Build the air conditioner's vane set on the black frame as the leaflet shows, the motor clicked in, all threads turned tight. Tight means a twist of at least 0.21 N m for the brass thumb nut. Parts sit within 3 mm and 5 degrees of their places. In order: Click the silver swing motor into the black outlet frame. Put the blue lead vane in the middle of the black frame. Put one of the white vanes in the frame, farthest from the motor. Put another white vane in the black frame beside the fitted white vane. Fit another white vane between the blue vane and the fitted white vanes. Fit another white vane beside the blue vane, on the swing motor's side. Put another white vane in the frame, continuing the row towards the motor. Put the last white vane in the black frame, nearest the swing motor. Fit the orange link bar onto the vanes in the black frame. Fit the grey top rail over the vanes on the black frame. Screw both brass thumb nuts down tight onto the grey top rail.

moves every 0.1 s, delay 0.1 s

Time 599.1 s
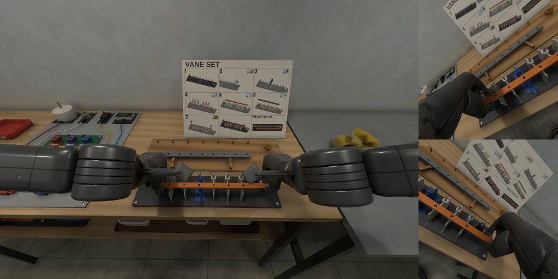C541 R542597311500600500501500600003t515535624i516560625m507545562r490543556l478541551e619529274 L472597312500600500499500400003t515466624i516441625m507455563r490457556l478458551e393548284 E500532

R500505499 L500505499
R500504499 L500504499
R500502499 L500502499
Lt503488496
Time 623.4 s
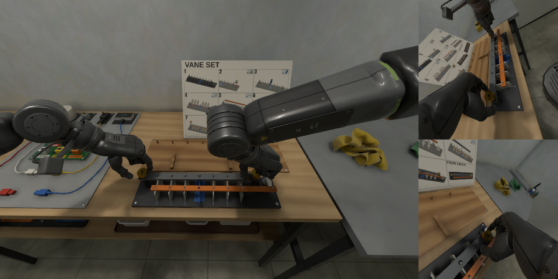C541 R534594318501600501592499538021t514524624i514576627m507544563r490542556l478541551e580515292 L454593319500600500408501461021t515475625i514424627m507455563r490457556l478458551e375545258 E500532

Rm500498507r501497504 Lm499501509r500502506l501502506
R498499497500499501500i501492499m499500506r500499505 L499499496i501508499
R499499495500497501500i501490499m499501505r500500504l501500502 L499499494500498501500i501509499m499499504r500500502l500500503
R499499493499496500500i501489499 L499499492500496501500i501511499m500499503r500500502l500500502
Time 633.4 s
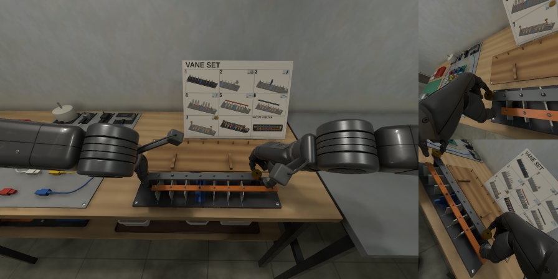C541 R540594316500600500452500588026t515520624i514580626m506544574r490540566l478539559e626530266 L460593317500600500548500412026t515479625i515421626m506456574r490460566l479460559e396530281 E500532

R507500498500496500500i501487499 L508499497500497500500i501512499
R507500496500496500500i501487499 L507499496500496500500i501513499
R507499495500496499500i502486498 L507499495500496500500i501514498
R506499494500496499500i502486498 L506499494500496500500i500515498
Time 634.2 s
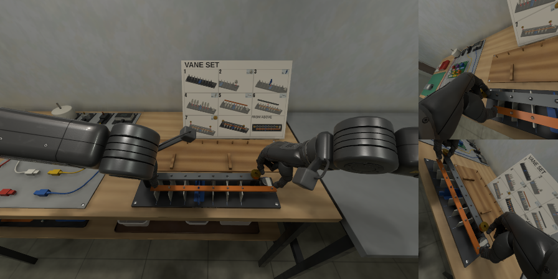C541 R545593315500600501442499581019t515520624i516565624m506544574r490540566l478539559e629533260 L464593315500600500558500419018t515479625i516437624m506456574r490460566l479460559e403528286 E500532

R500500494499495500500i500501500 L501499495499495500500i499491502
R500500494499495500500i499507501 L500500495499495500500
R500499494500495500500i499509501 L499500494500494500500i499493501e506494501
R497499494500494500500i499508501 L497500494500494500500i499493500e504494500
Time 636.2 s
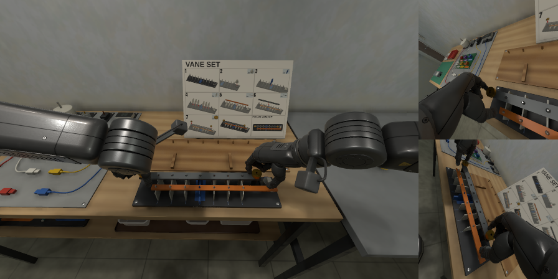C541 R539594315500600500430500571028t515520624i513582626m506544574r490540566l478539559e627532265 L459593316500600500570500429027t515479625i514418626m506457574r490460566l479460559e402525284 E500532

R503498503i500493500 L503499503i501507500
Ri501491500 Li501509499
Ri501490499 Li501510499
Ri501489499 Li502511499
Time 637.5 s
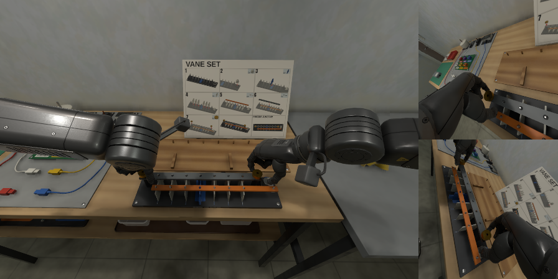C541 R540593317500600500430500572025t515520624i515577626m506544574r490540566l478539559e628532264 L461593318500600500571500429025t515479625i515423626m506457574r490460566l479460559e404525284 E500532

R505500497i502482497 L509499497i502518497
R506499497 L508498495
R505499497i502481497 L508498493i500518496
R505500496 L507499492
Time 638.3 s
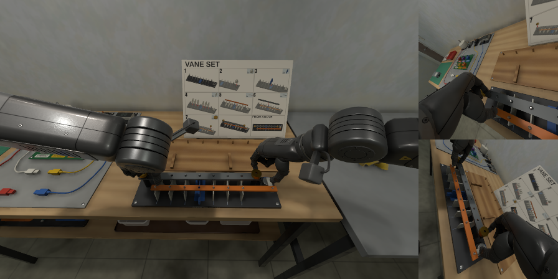C541 R542593318500600501431499572023t515520624i514574625m506543574r490540566l478539559e628533263 L465593316500600500570500429017t515479625i516438623m506456574r490460566l479460559e408524287 E500532

R502500494i504480495e501497497 L501499494i499489502
R501499493e501497497 L499499493i499493501
R500499493i503485497 L498499492i499494501
R499499495i502494499 L496499493i499495501
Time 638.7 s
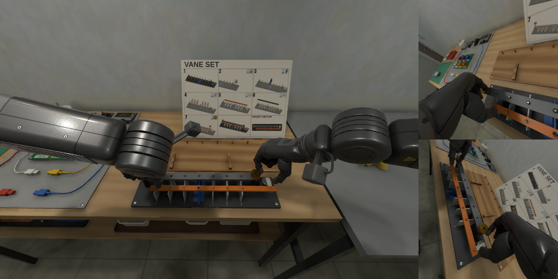C541 R543594317500600500431499572017t515520624i516562623m506544574r490540566l478539559e628533262 L466593314500600500570500428021t515479625i516429625m506456574r490460566l479460559e408524287 E500532

R499499496i501501501 L495500494i499495501
R499499497i500506502 L494500495i498495500
R500499497i499509502 L493500496
Ri499511502 L492500497
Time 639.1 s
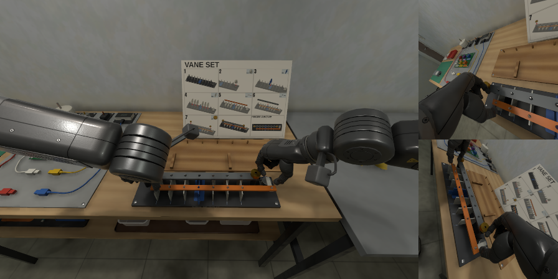C541 R544594317500600500430500572016t515521624i517560623m506544574r490540566l478539559e629533261 L464593312500600500570500428021t515479625i516430625m506456574r490460566l479460559e406524287 E500532

R499499497i499512502 L492500498i498493501
R500499498i498514503 L491500499i498492501
R499499498i498515503 L491500500
R499500498i498515502 L491500502i498490501
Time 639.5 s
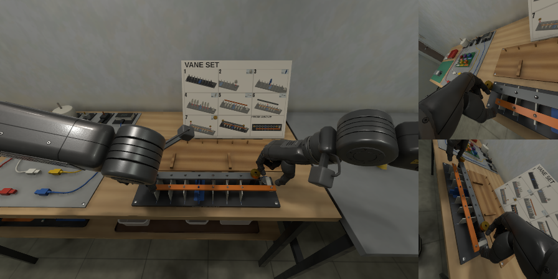C541 R545593316500600500430500572019t515521624i516566625m506544574r490540566l478539559e629534261 L462593311500600500570500428021t515479625i515431625m506457574r490460566l479460559e404524286 E500532

R499500498i499515501 L492500504
R498500497i499514501 L492500506i499488501
R497500497i499512501 L493500507
R497500498i500511501 L494500509i499485501
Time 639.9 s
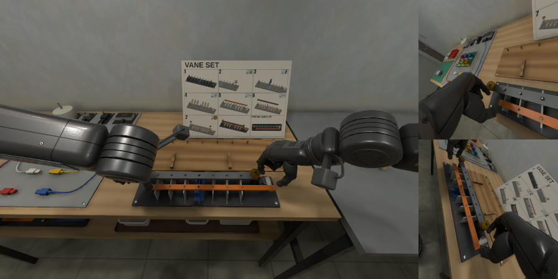C541 R546593316500600501431499572023t515520624i514573625m506544574r490540566l478539559e630535260 L460593312500600499570500429020t515479625i515432625m506457574r490460566l479460559e402525285 E500532

R497500498 L495500510i499484501
R497500497 L497500511
R497500502i501508500 L502500500i500486500
Ri502507500 Li502496500
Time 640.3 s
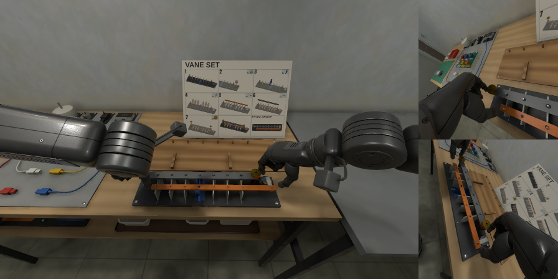C541 R546593315500600500431500572024t515520624i514575626m506544574r490540566l478539559e631535259 L459593313500600500571500429028t515479625i513415626m506457574r490460566l479460559e402525284 E500532

L501499496i502502500
Ri502503500 Li502507500
Li502510500
Ri501499501 Li502512500
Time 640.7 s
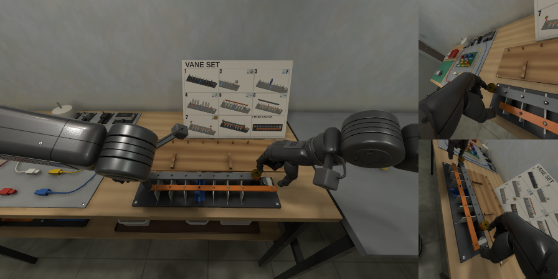C541 R546593315500600500431500572026t515520624i515579625m506544574r490540566l478539559e631535259 L459593312500600500570500429029t515479625i514414625m506456574r490460566l479460559e402525284 E500532

R497498497i501498501 L500497499i502514500
R495491497i501497500 L501491499i502516499
R492487499i502495500 L500486503i502516499
R483489503i503495500 L497488511i503515498
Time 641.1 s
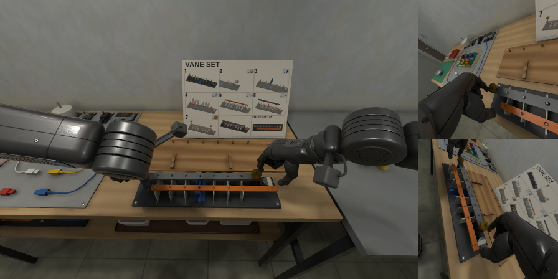C541 R545591316500600500431500572025t515520624i514577626m506544574r490540566l478539559e630533259 L459591313500600500571500429024t515479625i514424625m506457574r490460566l479460559e401524283 E500532

R477495507i502495500 L494494517i503512498
R480498509i500497499 L493499516i500499500
R486499506i499499499 L494500512i499494501
R494499502 L497499505
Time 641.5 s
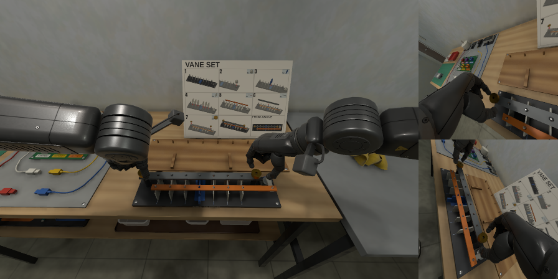C541 R538590319500600500430500572023t515520624i516572625m506544574r490540566l478539559e626530266 L457590319500600499570499429020t515479625i517433624m506457574r490460566l479460559e400525283 E500532

Li499496501
hold
hold
hold
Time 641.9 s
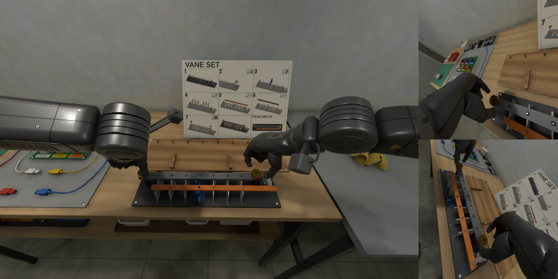C541 R537590319500600500430500572023t515520624i516573625m506544574r490540566l478539559e624530267 L457589320500600500570500429022t515479625i515427626m506456574r490460566l479460559e400525282 E500532

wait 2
R500504499 L500504499
R500508500t500502500i499499500 L500509500t500496500i500503500
R499508500t500504500i499496500 L500510501t500494500i500506500
R499507500e499500502 L500508501t500494500
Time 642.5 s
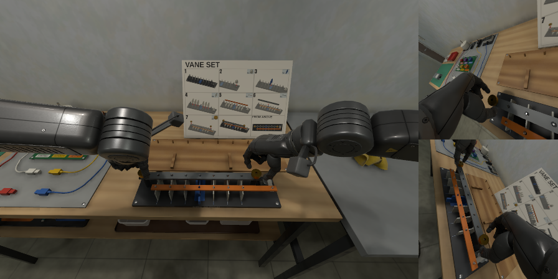C541 R537593319500600500430500572021t515522624i515572625m506544574r490540566l478539559e624531268 L457593320500600500570500429018t515476625i516429626m506457574r490460566l479460559e400527284 E500532

R499504499t500504500i500496500e498497501 L500504500t500494500i500506500
R500501499t500503500i500496500e500499500 L500501499t500500499i500506500
Rt500503500i500496500 L499500499i500506500
Rt500503500i500496500 Lt500497499i500502499
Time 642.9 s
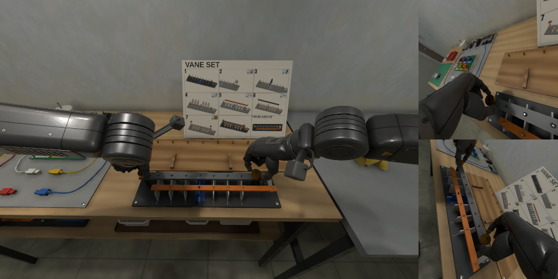C541 R537594320500600500430500572015t515526624i515568625m506544574r490540566l478539559e624530268 L457594320500600500570500429014t515475624i516434626m506457574r490460566l479460559e400528284 E500532

Rt500504500i500495500 Lt501481495i502516494m500500499r500500499l500500499
R499499499t500499500 Lt503466488i505529487m500500497r500500497l500500497
R499499499500501500500t501506499i501494499 L500499499501502500500t505457481i507538480
R499499499500510500500t502522493i503479492m500500498r500500498l501500498 L500499499501510501500m500500497r500500497l501499498e495498495
R500499499500519499500t504537485i506467484m500500497r500500497 L499499499500519500500m500500497r500500497l501499498
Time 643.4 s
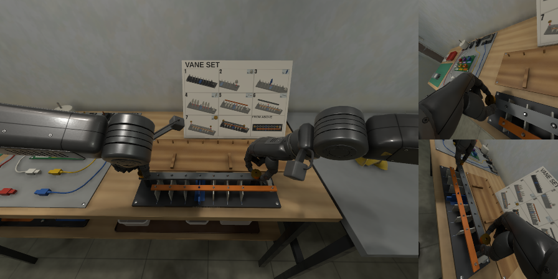C541 R537594320500600500432500573013t515526624i515565626m506544574r490540566l478539559e623530269 L457594320500600500568500427010t516472624i515437625m506456571r490460563l478460556e399527283 E500532

R499499499500523499500t505540481i507463480l501500497 L499499499500524500500m500500497l501499498
R499498499501523500500t506540481i508463480m500500497r500500497 L499499500500523500500m500500497r500500497l500500498
R499498499501515500500m500500497r500500497l501500498 L499499500500514500500
Rm500500497l500500498 Lt504460480m500500497r500499497l500500498
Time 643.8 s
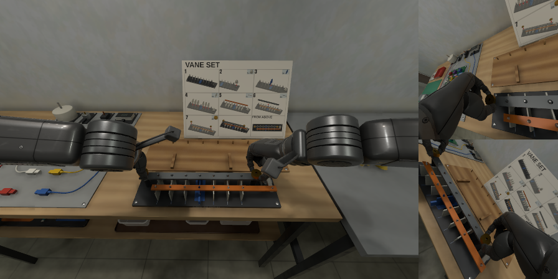C541 R537594320500600501459500591010t513529624i516563625m506544570r490540562l479539556e620527272 L457594320500600500541500409010t516472624i516437625m506456568r490460560l479459554e392530278 E500532

Rm500500497r500500497l500500498
hold
R500499499500502500500m500500497r500501497l500501498 L499499500501502500500t503460481m500500497r500499498l500499498
R500499499500510500500 L499499500501511500500
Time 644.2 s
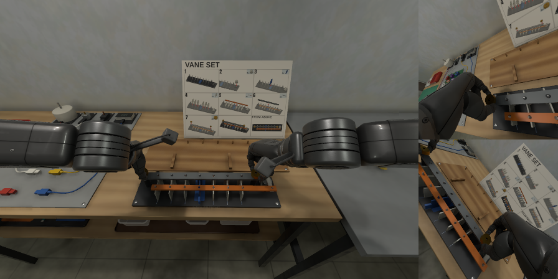C541 R537594320500600500461500592010t513528624i515563625m506544567r490540559l479539554e620527272 L457594320500600500539500408010t516471624i516436625m506456565r490459558l479459552e391530277 E500532

R500499499500519500500m500500497r500501498l500501498 L499499500500520500500e484505484
R500499499500523500500e483489512 L499499500500524500500m500499499r499499499
R499498499500524500500 L499499500500525500500
R499499500500525500500m500501499r499501499l500501499 L499499500500526499500
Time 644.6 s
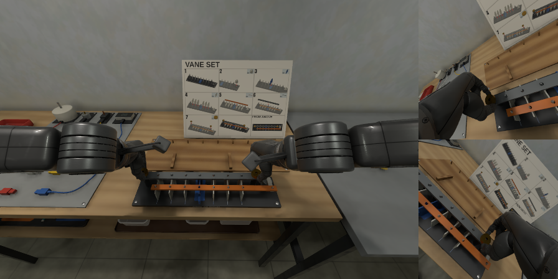C541 R537594320500600500487500599010t514529624i515564625m506544564r490541557l478541552e613523277 L457594320500600500511500401010t515471624i516436625m506456563r490458556l478458551e384533270 E500532

R500499500500523500500 L499499501501524499500
R500498499500514500500 L499499501501515500500
R500499500500505500500t508540481r500502499
R500499500
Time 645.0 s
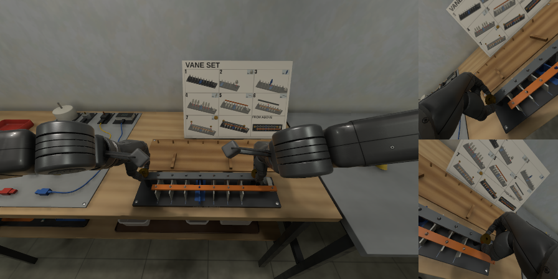C541 R537594320500600500514500599011t513529624i515564625m506545563r490542556l478542551e608521281 L457594321500600500483500401011t516472624i516436625m506455563r490458556l478458551e380537266 E500532

hold
R500499500500502500500 L499499501500502500500
R500499500500510500500e488492504 L499499501500511500500
R500499499500519500500 L499499501500520499500
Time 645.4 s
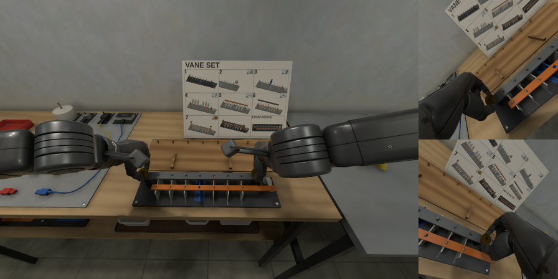C541 R537594320500600500517500599011t515528624i515563625m506545563r490543556l478542551e606520282 L457594321500600500480500402011t516472624i516436625m506455563r490458556l478458551e379537264 E500532

R499499499500524500500 L499499501500524499500
R499499500500525500500 L499499501500525500500e492504488
R500499500500525500500 L500499501500525500500
R500499499500524500500 L500499501500524500500
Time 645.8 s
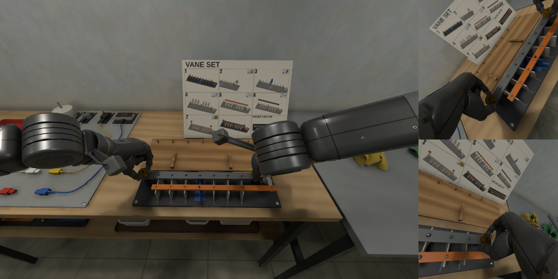C541 R537594320500600500550500587011t514528624i515563625m506545563r490543556l478542551e597517286 L457594320500600500447500415011t516471624i516436625m506455563r490458556l478458551e376540260 E500532

R500499500500514499500 L500499501501515499500
R500499500500505499500
R500498500500501500500 L500499501500501500500
hold
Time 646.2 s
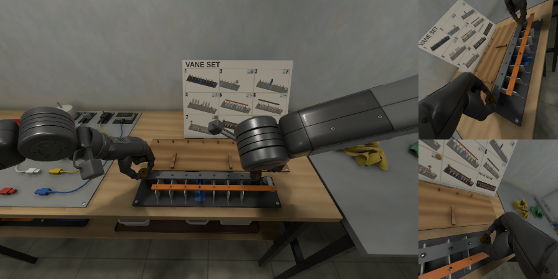C541 R538594319501600500564499577011t514529624i515564625m506545563r490543556l478542551e593516288 L457594320501600501432501426011t516471624i516436625m506455563r490458556l478458551e376541259 E500532

R500499500
R500499500500501500500 L500499501500501500500
R500499500500510500500 L500499501500510500500
R500499500500519500500 L500499501500520500500
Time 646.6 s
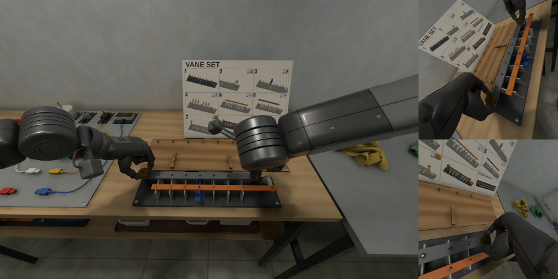C541 R538594320500600500566500575011t514528624i515563625m506545563r490543556l478542551e592516289 L457594320500600500430500428011t516471624i516436625m506455563r490458556l478458551e376541259 E500532

R500499500500523500500 L500499501500524500500
R500499499500524500500e482497506 L500499501500525500500
R500499499500524500500 L501499501500525499500
R500498499500522500500 L501499501500524499500
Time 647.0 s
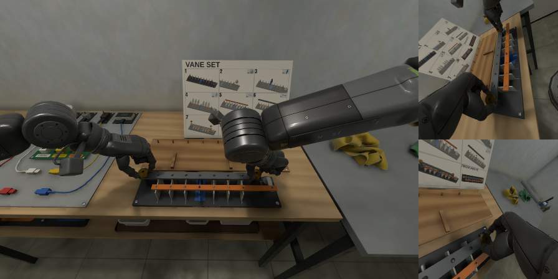C541 R538594319500600500587500549011t514529624i515564625m506545563r490543556l478542551e585516292 L457594320500600500410500457011t516471624i516436625m506455563r490458556l478458551e377544262 E500532

R500499500500514500500 L501499501500515500500
L501499501500506500500
R501498499
hold
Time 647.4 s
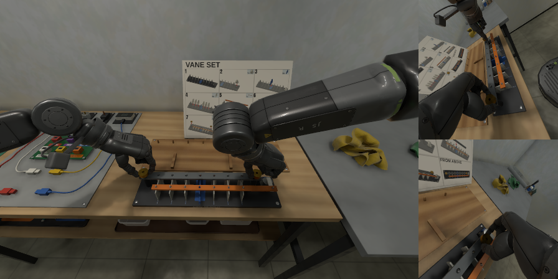C541 R538594319501600500594500534011t514529624i515564625m506545563r490543556l478542551e583516293 L458594320500600500403500474011t516471624i516436625m506455563r490458556l478458551e378544264 E500532

R500499500500502500500 L501499501500501500500
R500499500500511500500 L501499501500510500500e504496506
R501499499500520501500t509540480i508463481 L501499501500520500500
R501499499500525501500 L501499500500525500500
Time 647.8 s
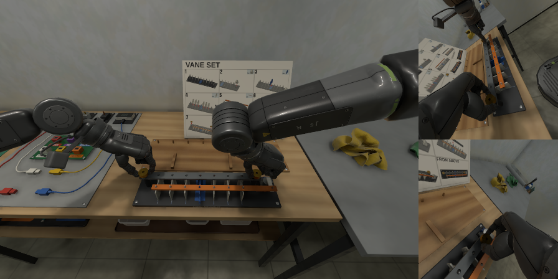C541 R538594320501600500596500528011t514529624i515564625m506545563r490543556l478542551e582517293 L458594321500600500402500480011t516471624i516436625m506455563r490458556l478458551e378544265 E500532

R500499500500526500500e487498502 L501499500500526500500
R501499500500526499500e485492499 L501499501500526500500
R501498500500524500500 L501499500500524500500t502461481i507538480r500499500
R501498500500516500500t506539481 L502499500500515500500
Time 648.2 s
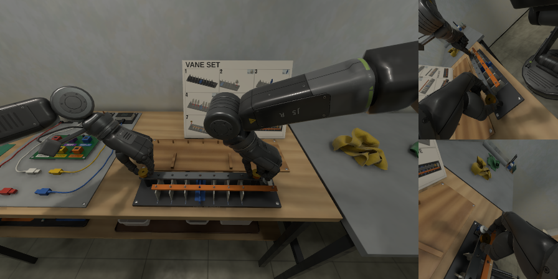C541 R538594319500600500599500486010t517529624i515564625m506545563r490543556l478542551e576516294 L458594320500600500403500522010t516471624i516436625m506455563r490458556l478458551e384545273 E500532

hold
hold
R502499500500510501500 L501499500500511500500
R502499500500521501500 L502499500500522500500e514497516
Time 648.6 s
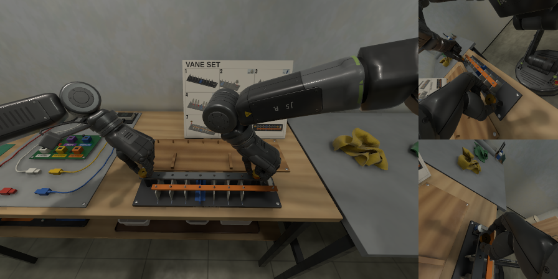C541 R538594319500600500597499477010t517529624i515564625m506545563r490543556l478542551e576516294 L458594320500600500405500531010t516471624i516436625m506455563r490457556l478458551e384545274 E500532

R502499501500525500500 L502499501499526500500
R502499500500525500500t504539481 L502498500500526501500
R502499500500525500500 L502499500500525501500
R502498500500524500500 L502499500500524500500
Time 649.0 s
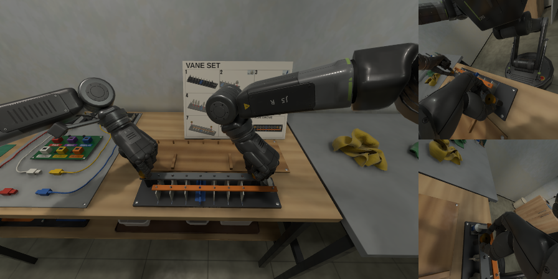C541 R538595319500600500585500447010t517529624i515564625m506545563r490543556l478542551e576518296 L458595320500600500421500561010t515471624i516436625m506455563r490457556l478458551e391546281 E500532

R502498499500515500500 L502498500500515500500
R502499499500506500500e499498499
L502499500500501500500
hold
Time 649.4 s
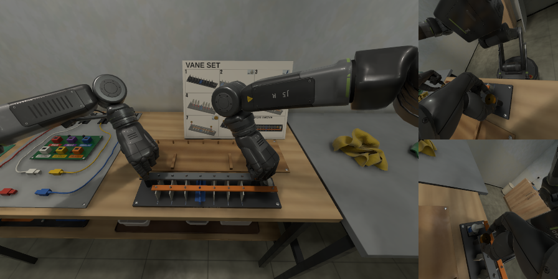C541 R537594319500600500570500429010t516529624i515564625m506545563r490543556l478542551e576519295 L458594320500600500437500577010t515471624i516436625m506455563r490457556l478458551e394546285 E500532

hold
R502498499500511500500 L502499500500510501500e509496507
R501498499500521500500 L502499500500520501500
R502499499500525500500 L503498500500524500500
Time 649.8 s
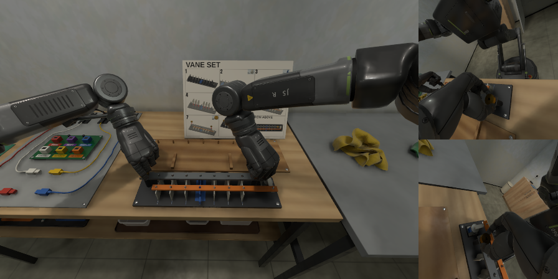C541 R538594319500600500566500425010t516529624i515564625m506545563r490543556l478542551e577519296 L458594320500600500442500581010t514471624i516435625m506455563r490457556l478458551e396545286 E500532

R502498499500526500500 L502498499500525500500
R502498499500526500500 L502499499500525500500e517498512
R502499499500524501500 L502499499500523501500
R502498498500516501500 L502498499500514501500
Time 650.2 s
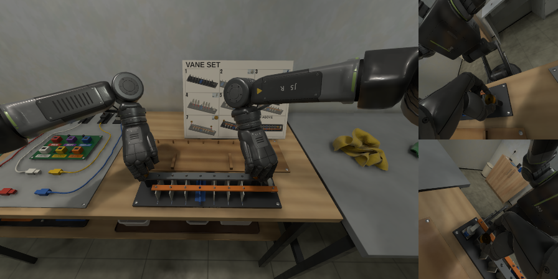C541 R537594319500600499529499404010t516529624i515564625m506545563r490543556l478542551e581520295 L457594320501600500478500598010t514470624i516435625m506455563r490457556l478458551e403545291 E500532

hold
L502499499500501500500
hold
R501498498500502500500 L502498499500501500500
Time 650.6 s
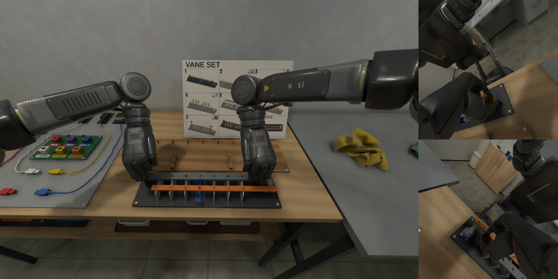C541 R537594319499600499520500402010t516529624i515564625m506545563r490543556l478542551e582521295 L457594320500600500486500599010t514470624i516435625m506455563r490457556l478458551e404545292 E500532

R501498498500510500500 L502498499500507500500
R501498498500517500500 L503499499500511500500e509495505
R502498498500513500500 L503498499500508501500
Rt504539482i508462480
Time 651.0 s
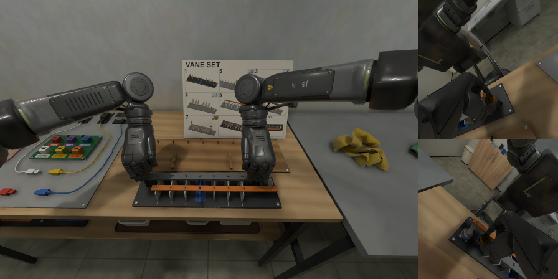C541 R537594319500600500504500400010t516529624i515564625m506545563r490543556l478542551e584521294 L457594319500600499496501600010t514470624i516435625m506455563r490457556l478458551e406543292 E500532

L502498499500501500500
hold
R501498498500499500500 L502498498500499500500
R501498498500492500500 L502498499500493500500t506462482i507539479
R501499498500485500500t504531488i506470487e490498502 L502498499500486500500t504470488i505531486
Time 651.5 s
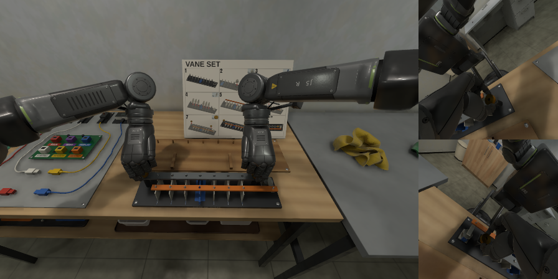C541 R537594318500600500504500400011t515529624i515564625m506545563r490543556l478542551e584521294 L457594319500600499496500600010t514471624i516436625m506455563r490457556l478458551e405543292 E500532

R501498498500482500500t501511497i502489497 L502499499500482500500t501489497i501511497
R501498499500484500500t500499500i500501500 L502498499500484500500t500501500i499499500e493499495
R501499499500490500500i500502500 L502498499500489500500t501501500i500498500
R501499499501495500500t499499500i500502500 Lt501501500i500498500
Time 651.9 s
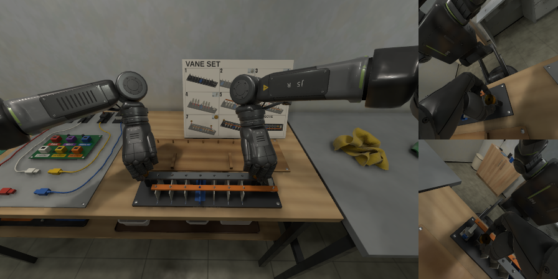C541 R537594318500600499526499403013t516527624i515565625m506545563r490543556l478542551e581520295 L457594319500600499475501597012t513472624i516435625m506455563r490457556l478458551e403543290 E500532

Rt499499500i500502500 L502499499500498500500t500502500i500498500
Rt499494500i500505500m500500502r500499501l500499501 Lt500506500i500495500m500500502r500501501l500501501
Ri500505500m500499505r500499502 Lt501506500i500495500m500501506r500500503
Rt500496500i500503500m500500506r500498506l501498505 Lt501504500i499497500m500502507r500502506l501502505
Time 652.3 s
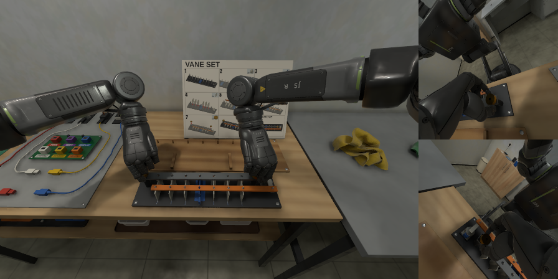C541 R537594319500600500530500405017t515525624i515568625m506545563r490543556l478541551e580520295 L458594320500600499470501595017t513475624i516431626m506455563r490457556l478459551e402543290 E500532

R501498499500499500500i500502500m500500506r500499504l501499504 L500498499t501502500i499499500m500501507r500501504l501501504
R501491499500498500500m500500503r500497504 L500491499500498500500m500500506r500503504l501502504
R501485499500494500500i500501500m500500502r500499505l501499503 L500484499500494500500i500499500m500500502r500502504l500501504
R501487499500481500500m500500502 L500487499501481500500m500500502l500500504
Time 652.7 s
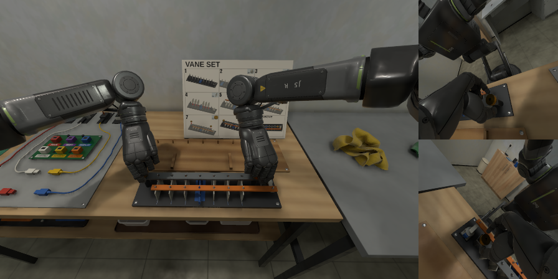C541 R537592318500600500532500405023t515521624i515572625m506544570r490540562l478540555e580518294 L457592319500600499468501595022t514479624i515428626m506457572r490460562l479461556e401542289 E500532

R500494499500468500500m500500502l501499503 L500495499501467500500m500500502e480498484
R499498500500460500500m500500502l500500502 L500498499500460500500r500499501e476497479
R500499500500456500500m500500502r500500501 L500498499500456500500r500499501
R501499499500454500500e495491496 L500498499500454500500
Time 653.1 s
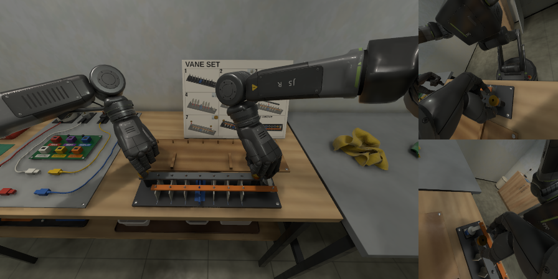C541 R537589319499600500573500432023t515521624i515573625m506544572r490540565l479539559e577517294 L458590320500600500427500568022t514479624i515427626m506457574r490460565l478461559e391542280 E500532

R501499499500455500500m500500502 L500499499500455500500
R501499500501455500500 L500499500500455500500e476498469
R501499500501455500500 L501499500500455500500
R502499500500455500500 L501498500501455500500
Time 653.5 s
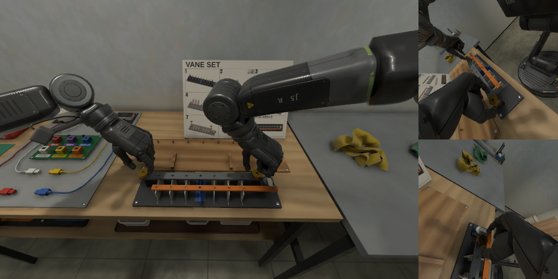C541 R537589319500600500600500494023t515521624i515573625m506544574r490540566l479539559e579513291 L457589320500600499400500507022t514479624i515427626m506457574r490460566l478461560e381541267 E500532

R501499499500456500500e518494491 L501498499501455500500e487492472
R501499499500458500500 L501498498500457499500
R501499499500460500500 L502498499500459499500
R501500499500461500500 L501500500500460500500
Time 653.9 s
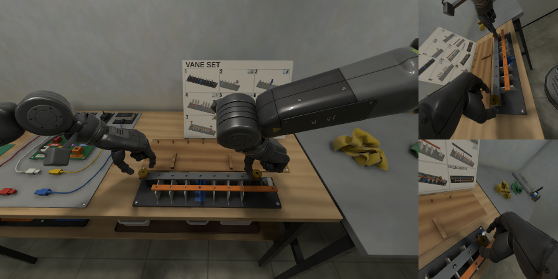C541 R538590320500600499583500556023t515521624i515573625m506544574r490540566l479539559e589513288 L457590320500600500417500445022t514479624i515427626m506457574r490460566l478461560e376538258 E500532

R501499500501461500500e531504486 L501499500500461500500
R501499499501460500500 L501499499500459500500
R501499498500458500500 L501498499500457501500e512488517
R501499499500457500500 L501498500500456501500
